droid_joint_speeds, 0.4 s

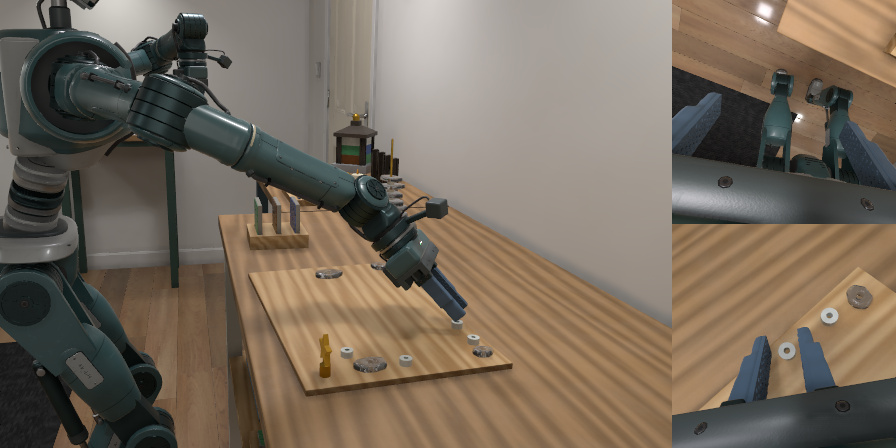R joints 83 76 -109 76 -133 36 71, 528 -639 41, 55 -44 -71, -63 -78 0, 26. L joints 102 51 -75 130 -68 103 -97, 309 170 250, 0 0 -100, 0 -100 0, 110. Torso joints 412. Base. Camera 19 -1359 387, 39 89 -25, 92 -39 2

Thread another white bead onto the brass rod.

[-0.06, -0.04, 0.00, -0.05, -0.03, -0.05, 0.06, 0.76, 0.00, 0.00, 0.00, 0.00, 0.00, 0.00, 0.00, 0.00, 0.000, 0.000, 0.000, 0.000]
